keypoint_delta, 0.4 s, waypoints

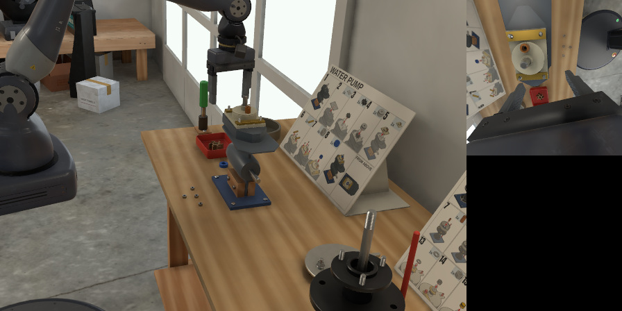R 9 445 1266, -1 100 -1, -86 -1 -52, 84. Base. Camera 700, 2 43 90, 100 -4 0

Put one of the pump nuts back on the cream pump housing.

R413556472435499493566500509 B500500500
